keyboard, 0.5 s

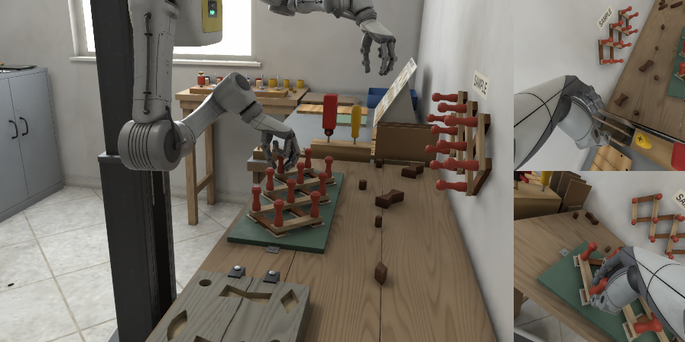R 63 390 1181, 6 100 -2, 99 -7 -14, 19, tips 16 33 134, 26 67 134, 6 70 135, -11 46 62. L 359 167 1430, 0 100 0, -60 0 80, 46, tips 13 -20 134, 26 -82 135, 6 -81 135, -11 -43 71. Camera 1275, 0 33 95, 100 0 0

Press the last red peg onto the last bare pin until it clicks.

R> a1 r45 s1 e8 z40 thumb -3 -15 0 index -1 15 1 middle 0 14 0 ring 0 -2 6 L> x1
